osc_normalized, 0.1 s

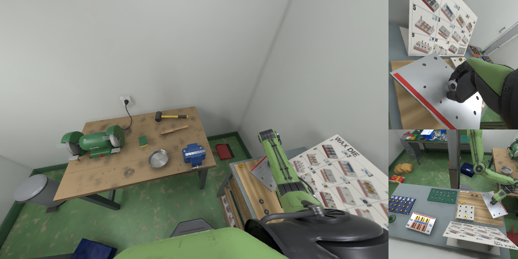R 365 -508 120, -8 2 -100, -74 -67 5, 24, tips 15 27 124, 24 67 126, 5 65 125, -10 43 55. Base. Camera 127 -14 825, 63 -10 -77, -15 -99 0

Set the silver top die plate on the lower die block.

[0.007, 0.049, 0.016, 0.027, 0.011, 0.110, 0.81, 0.000, 0.000, 0.000, 0.000, 0.000, 0.000, 0.000, 0.000, 0.000, 0.000, 0.000, 0.000, 0.000, 0.000, 0.000]
